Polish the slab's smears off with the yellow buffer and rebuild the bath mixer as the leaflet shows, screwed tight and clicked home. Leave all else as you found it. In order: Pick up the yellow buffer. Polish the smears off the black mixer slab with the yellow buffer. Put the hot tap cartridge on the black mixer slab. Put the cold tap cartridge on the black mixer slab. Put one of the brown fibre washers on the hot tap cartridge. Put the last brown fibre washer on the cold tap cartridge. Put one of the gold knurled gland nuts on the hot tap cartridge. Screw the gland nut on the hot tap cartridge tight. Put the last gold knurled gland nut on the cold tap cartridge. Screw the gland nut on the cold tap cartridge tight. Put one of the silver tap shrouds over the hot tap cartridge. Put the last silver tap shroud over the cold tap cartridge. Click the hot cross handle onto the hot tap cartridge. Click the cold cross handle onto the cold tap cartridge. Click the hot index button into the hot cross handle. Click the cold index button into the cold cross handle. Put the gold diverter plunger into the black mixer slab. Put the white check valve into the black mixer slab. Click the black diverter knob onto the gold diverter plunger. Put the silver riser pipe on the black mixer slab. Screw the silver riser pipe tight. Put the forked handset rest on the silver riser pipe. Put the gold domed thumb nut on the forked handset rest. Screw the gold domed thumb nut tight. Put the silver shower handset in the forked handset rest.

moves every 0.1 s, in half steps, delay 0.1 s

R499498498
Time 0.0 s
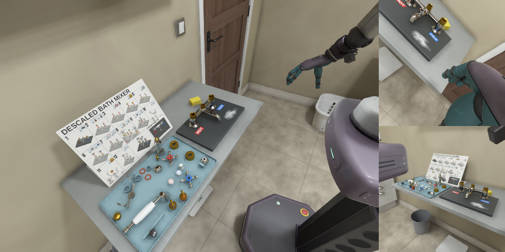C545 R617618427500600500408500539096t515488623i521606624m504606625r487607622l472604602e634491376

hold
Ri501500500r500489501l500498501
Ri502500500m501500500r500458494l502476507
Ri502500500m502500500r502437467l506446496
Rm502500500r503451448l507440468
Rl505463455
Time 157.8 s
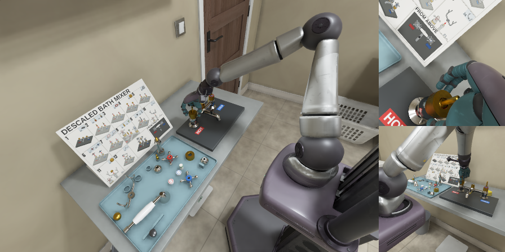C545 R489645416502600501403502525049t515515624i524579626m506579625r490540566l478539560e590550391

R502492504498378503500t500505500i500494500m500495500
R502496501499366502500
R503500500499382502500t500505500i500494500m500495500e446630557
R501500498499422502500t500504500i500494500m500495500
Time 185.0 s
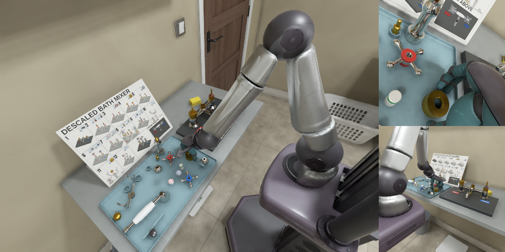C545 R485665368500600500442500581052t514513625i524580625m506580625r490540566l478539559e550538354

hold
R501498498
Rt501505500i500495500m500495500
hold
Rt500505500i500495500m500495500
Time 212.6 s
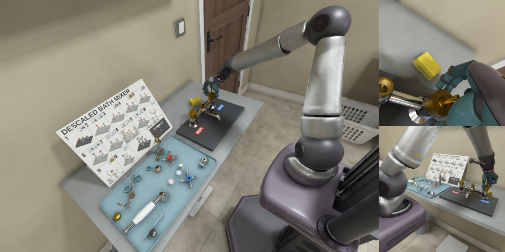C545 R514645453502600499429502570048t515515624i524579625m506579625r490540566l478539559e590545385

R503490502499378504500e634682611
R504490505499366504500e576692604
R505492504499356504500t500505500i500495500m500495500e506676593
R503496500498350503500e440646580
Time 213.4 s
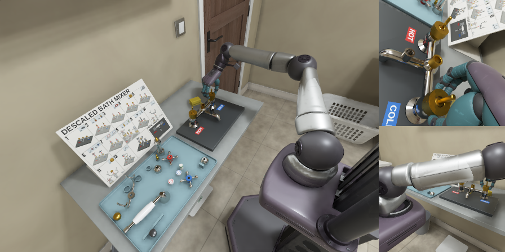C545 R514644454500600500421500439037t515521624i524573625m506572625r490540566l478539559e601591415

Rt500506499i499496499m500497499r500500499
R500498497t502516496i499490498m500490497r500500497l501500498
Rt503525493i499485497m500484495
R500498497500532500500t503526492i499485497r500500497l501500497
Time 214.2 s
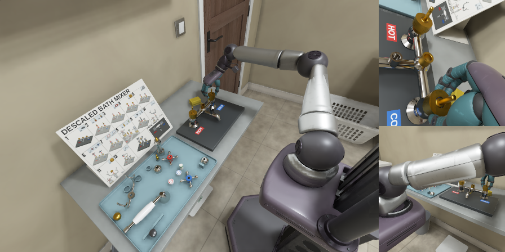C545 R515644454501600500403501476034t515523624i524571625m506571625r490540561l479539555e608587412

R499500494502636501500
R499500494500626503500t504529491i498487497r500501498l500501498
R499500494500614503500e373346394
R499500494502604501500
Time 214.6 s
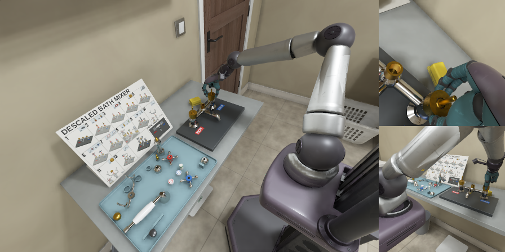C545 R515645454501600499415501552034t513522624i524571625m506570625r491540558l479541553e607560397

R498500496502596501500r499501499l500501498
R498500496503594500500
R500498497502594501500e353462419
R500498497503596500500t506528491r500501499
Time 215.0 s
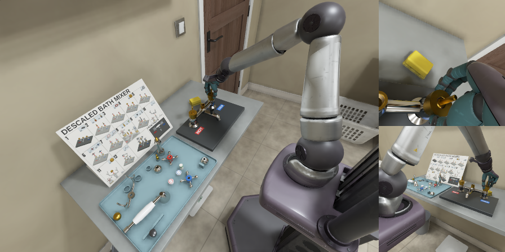C545 R515645454500600499456501590034t513523624i524571625m505571625r490541557l478542551e581542380

R498498499501608498500
R497498498501626498500t505527492m500487496e389524480
R497498498501610498500t501513497i499493498m500494498
R497498498502570497500t499500500i500501500m500501500
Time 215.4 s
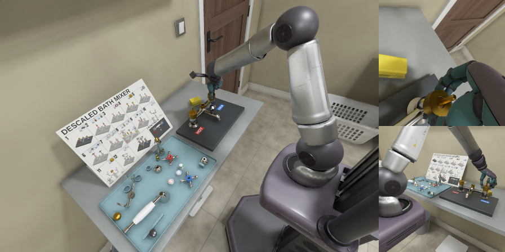C545 R515645454499600499519501598034t515523624i524572625m505571625r490542556l478542551e561540371

R497498498t500498500i500502500m500502500
R497498498500510497500t500496500i500504500m500504500
Rt501493500i500507500m500507500r500498502l500499502
Rt501494500m500507500r500499504l501498505
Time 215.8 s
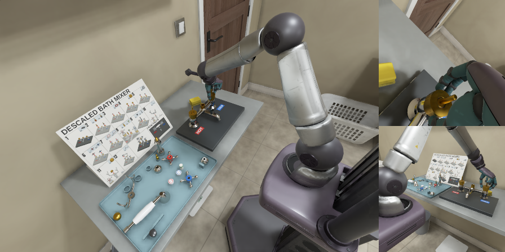C545 R514644454500600500540500592041t514519624i524575625m506575625r490542556l478542551e555543371

Rt501497500i500502500m501503500l500499504
Rm501499500r500500506l500499502
R503498500500468500500l500500502
R503500500500420500500m500499500r500499505
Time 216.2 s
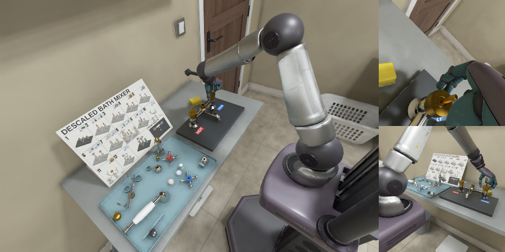C545 R514644453500600500539500592049t515515624i524579625m506579625r490541562l478540555e554543371

R504500498500390500500r500500502
R505500496500386500500r500500502l500500502
R502498497500394503500
R503498500500402503500e631514563
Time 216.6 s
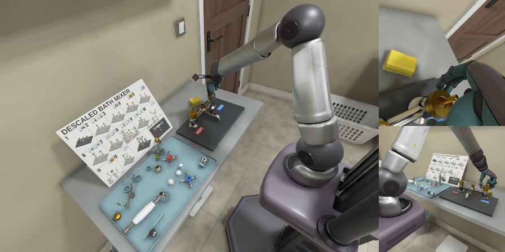C545 R514645453501600499482501598049t515515624i524579625m506578625r490540566l478540557e565540372

R502498501500406503500l501500501
R502498501502406501500
R502494501500404503500
R502492501500394503500l500499501
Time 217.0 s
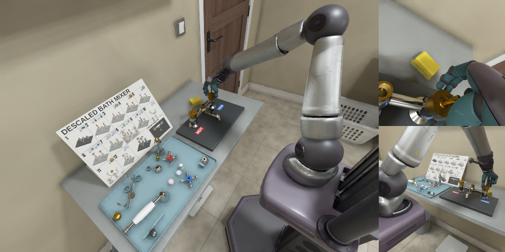C545 R514646453502600499433502574049t515515624i524579625m506578625r490540566l479540559e587544384

R503490502499384504500e648672612
R504490505499370504500
R505492504499360504500t500503500i500498500m500497500
R503496502498352503500t500505500i500495500m500495500
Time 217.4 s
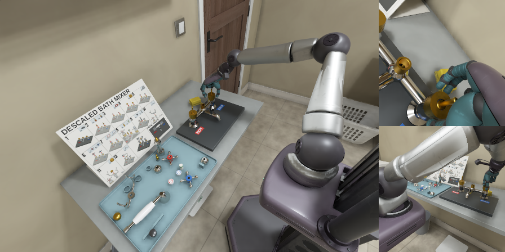C545 R514645454502600500401502515049t515515624i524579625m506578625r490540566l479539559e611568402

R501500498498348503500i500495500m500495500
R501500496498380503500t500504500i500495500m500495500
R501500493496428502500t500504500i500498500m500495500
Rt500504500i500501500m500495500
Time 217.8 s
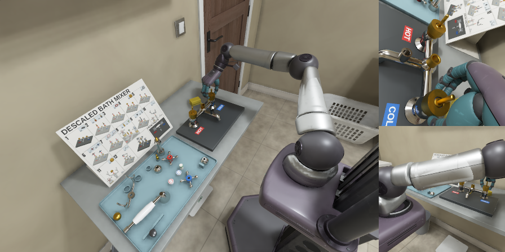C545 R514645454500600501419500441038t515519624i524573625m506572625r490540566l479539559e602590414

R502498497498492499500t500501500i500499500m500499500
Rt501512498i499493499m500494498r500500498l500501499
Rt502523494i499488498m500489496r500500497l501500497
R502500497500516500500t502526493i499487497m500487495r500500497l501501497e518504499
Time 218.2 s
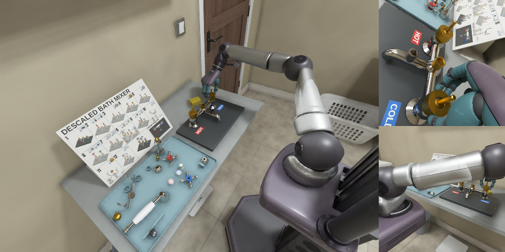C545 R514644454500600500424500435035t515521624i524572625m506571626r490540565l478539559e598592415

R502498497501560498500t503526492i498487497r500500497
R502498497501606498500t503529491i498484496m499484494r500500497l501500498
R502498494500638500500t504531490m499483494r500500497l500500498
R502498494500646503500i498483496r500500497l500500498
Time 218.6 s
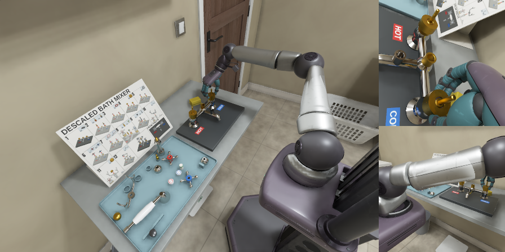C545 R514645454501600500405501468033t514522624i524571625m506570625r490540562l479540555e606588413

R501500493500640503500i498484496r500500497l500500498e503340411
R501502493502632501500l500501498
R501502493502620501500t506531489r500501498l500501498
R501502493502608501500
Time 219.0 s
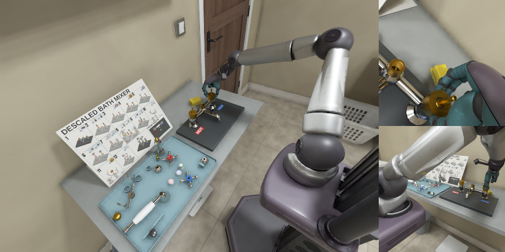C545 R515645454501600499411501546033t512522624i524570625m506570625r490540558l479540553e609564399

R499500494502600501500
R499500494502596501500t508531490r499501499l500501499e336422398
R499498494502594501500
R499498494502594501500
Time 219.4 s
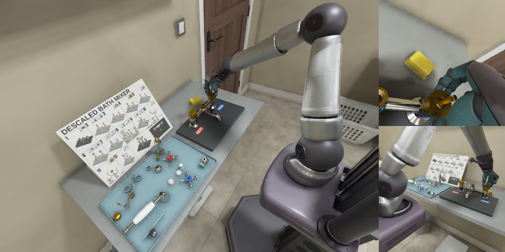C545 R515645454500600499451501587033t513522624i524570625m506570625r490541557l478541551e584542382

R498498496500598500500r500501499
R498498496501614498500
R496498495501622498500t504523494i498489497m500489496
R496498495503592500500t501507499i499497499m500497499
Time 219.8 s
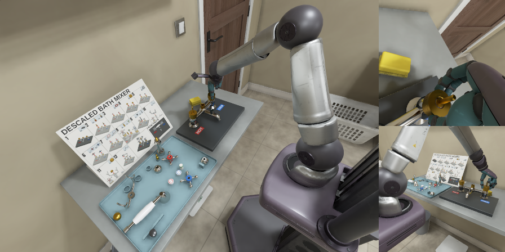C545 R515645454500600499509501600033t515522624i524571625m506569625r490542556l478542551e563540372

R495498496503552500500t499499500i500501500m500501500r500499501
Rt500497500i500503500m500503500
Rt501495500i500505500m500504500l500500501
Rt502493500i500508500m500507500r500499504l500499501
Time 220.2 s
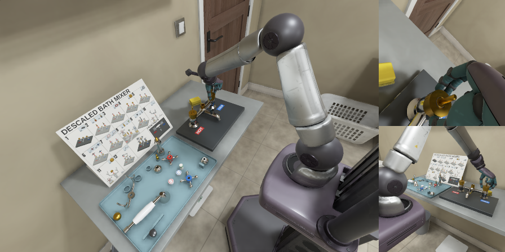C545 R514645454500600500540500592039t513520624i524574625m506573625r490541557l478542551e554543370

Rt502495500i500504500m500507499l501498505
Rt501498500m500503500l500499503
R501498498500488500500r500501504l501499506
R503498500500446500500t500501500m500499500e542482502
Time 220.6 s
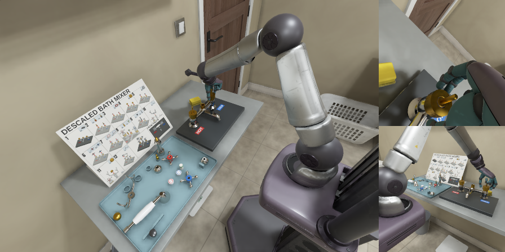C545 R514645453500600500540500592050t515514624i524579625m506580625r490540561l478540555e554543370

R503500500500404500500m500499500r500501503l501499503
R506498499500386500500r500500502l500500501
R504498498500390500500l500500501
R501498498500398500500r500499501
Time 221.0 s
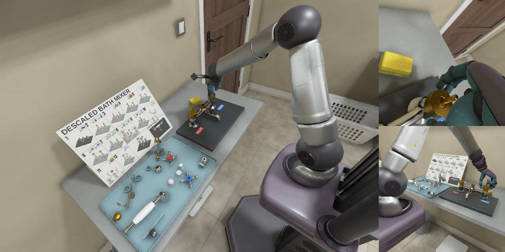C545 R514645453501600499491501600049t515515624i524579625m506579625r490541565l479539559e563540371

R501500498502402501500r500499501e639524572
R503500500500404503500
R503496502500406503500
R503492502500398503500
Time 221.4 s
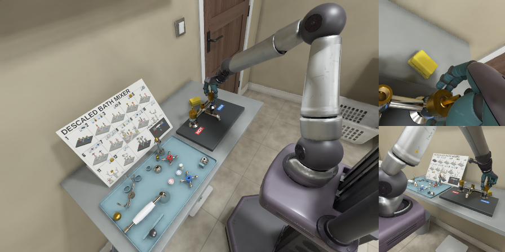C545 R514646453502600499438502579049t515515624i524579625m506579625r490540566l479539560e583543382

R502490504500388503500
R504490505499376504500
R505490504499366504500
R503494502499356504500t500505500i500495500m500495500
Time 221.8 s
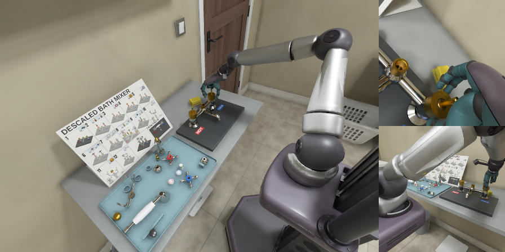C545 R514645454502600500403502525049t515515624i524579625m506579625r490540566l479539560e609564400

R503498500498352503500e439644579
R502500497496372502500i500495500m500495500
R501502496496416502500t500504500i500495500m500495500
R502500494i500495500m500495500
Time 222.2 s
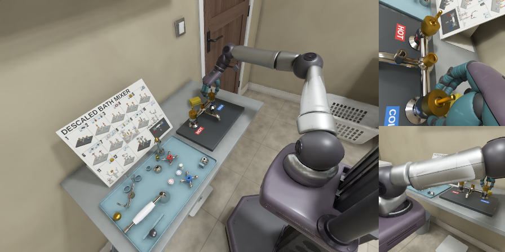C545 R514645454500600501414500448039t515519624i524574625m506573625r490540566l479539560e605589413

Rt500499500i500499500m500499500
Rt501510498i499495499m500496498r500500499l500500499
Rt502523494i498490497m500490496r500500497l500500497
R501498498500504500500t503531491i498485496m500486495l501500497
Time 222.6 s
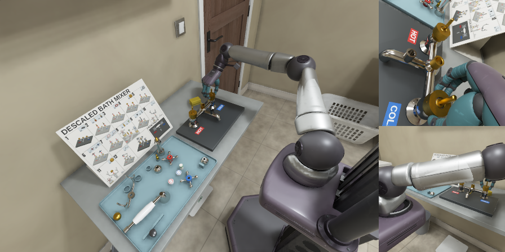C545 R515645454500600500420500440036t515521624i524572625m506571625r490540565l479539559e600592415

R501498498501534498500m500486495r500500497
R502498497501572498500t504530491i498484496m500485495r500500497l501501498e565462475
R502498497500602500500i498484496l500500498
R502498497500612503500r500500497l500500498
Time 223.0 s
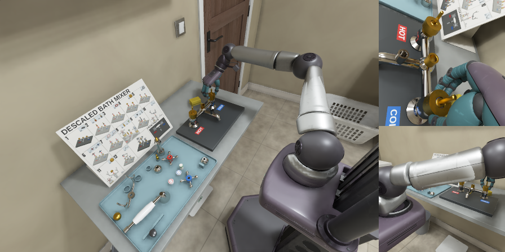C545 R515645454501600500408501461034t514522624i524571625m506571625r490540561l479540556e605589413

R501498496500604503500l500500498
R501498496500590503500r500501497l500501498
R501498496500580500500
R501498496500572500500r500501498l500501498e468402447
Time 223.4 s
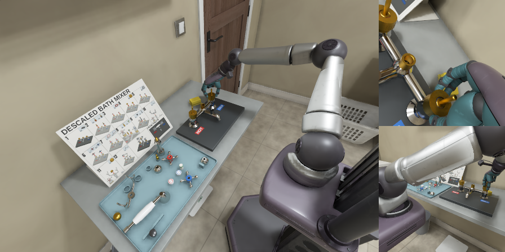C545 R515645454500600500402500518034t513522624i524571625m506571625r490541558l479540553e613574405

R501498496500552500500
hold
Rt507530490m499484494r499501499l500501499
hold
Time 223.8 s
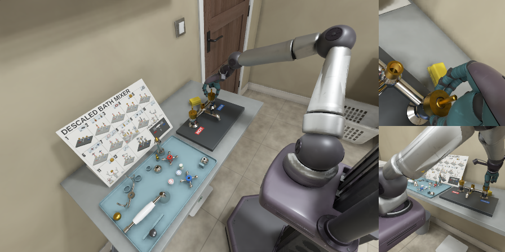C545 R515645454500600500410500544034t512522624i524571625m506571625r491541557l478541552e609561398

hold
R500498497500526500500
R500500497500554500500
R499500494501574498500
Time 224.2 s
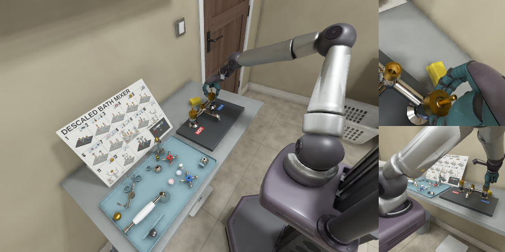C545 R515645454500600499414500551034t514522624i524571625m506571625r490542556l478542551e608560397

R499498494501576498500
R500498497502554501500t508530490r500501499
R501496498502530501500
hold
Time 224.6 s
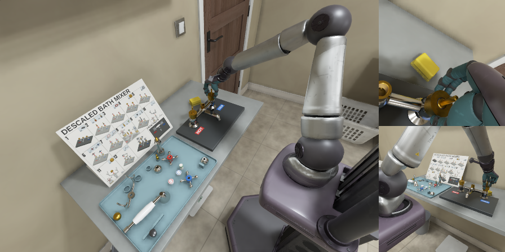C545 R514645453500600500438500578034t512522624i524570625m506572625r490542556l478542551e589545385

Rt510530490i498486496
hold
hold
R501500498500528500500
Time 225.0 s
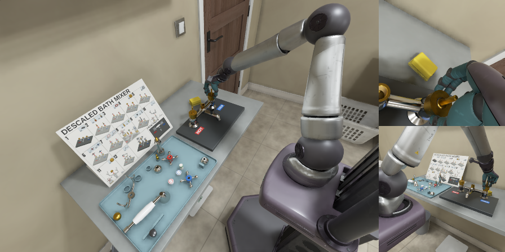C545 R514645454500600500440500580034t513522624i524570625m506572625r490543556l478542551e587543383

R502500497500554500500t511530490e410474450
R501500496500574500500
R501498498500576500500
R501496498501556498500
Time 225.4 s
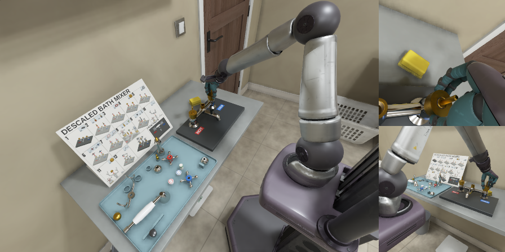C545 R514645453500600499465500594033t513523624i525570625m506572625r490543556l478542551e576540377

R501496498501532498500
Rt514530490i497486496m499482494
hold
hold
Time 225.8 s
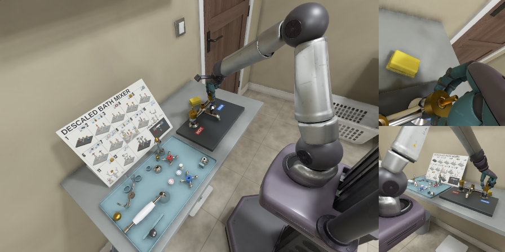C545 R514645454500600500482500598033t511523624i525569625m507572625r490543556l478542551e567539372

R502498497500504500500
Rt516531490
hold
hold
R501498498500516500500
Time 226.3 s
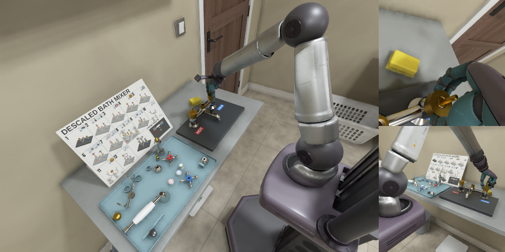C545 R514645453500600501482499598033t515523624i525570625m506572625r490543556l478542551e567539372

R501498498500528500500
R501498498500538500500
R504498498500540500500
R504498498500530500500
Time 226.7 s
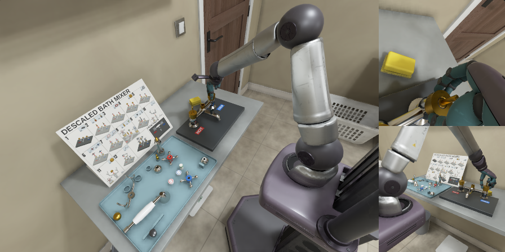C545 R514645453500600501496499600033t515523624i525569625m506573626r490543556l478542551e564540371

hold
hold
Rt509528490i496486496m499480492
R508498499498504499500t503525491i496486496m499479492
